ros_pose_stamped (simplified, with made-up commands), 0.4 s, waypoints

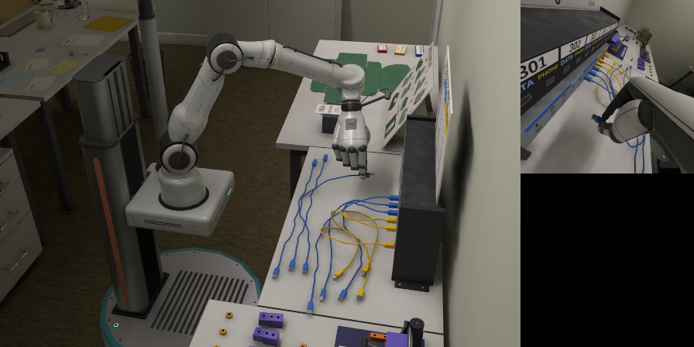R 643 95 96, 18 0 -98, 1 -100 0, 0, tips 21 50 177, 23 80 178, 9 64 89, -14 61 79, -31 59 72. Base. Camera 745 -1514 1144, -22 81 -55, 97 24 -3
pose: {position: {x: 0.6427, y: 0.0948, z: 0.0959}, orientation: {x: -0.996, y: -0.004, z: -0.088, w: 0.001}}
gripper: {position: 0.0000}
thumb: {thumb_x: 0.0215, thumb_y: 0.0505, thumb_z: 0.1766}
index: {index_x: 0.0228, index_y: 0.0796, index_z: 0.1780}
middle: {middle_x: 0.0092, middle_y: 0.0640, middle_z: 0.0893}
ring: {ring_x: -0.0142, ring_y: 0.0606, ring_z: 0.0794}
little: {little_x: -0.0313, little_y: 0.0594, little_z: 0.0720}
base: {forward: 0.0000, left: 0.0000, turn_left: 0.000}

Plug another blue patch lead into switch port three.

pose: {position: {x: 0.6727, y: 0.0942, z: 0.0962}, orientation: {x: -0.996, y: 0.000, z: -0.089, w: 0.000}}
thumb: {thumb_x: 0.0236, thumb_y: 0.0705, thumb_z: 0.1699}
index: {index_x: 0.0260, index_y: 0.0607, index_z: 0.1709}
middle: {middle_x: 0.0091, middle_y: 0.0638, middle_z: 0.0896}
ring: {ring_x: -0.0147, ring_y: 0.0604, ring_z: 0.0798}
little: {little_x: -0.0305, little_y: 0.0587, little_z: 0.0729}
base: {forward: 0.0003, left: 0.0000, turn_left: 0.000}
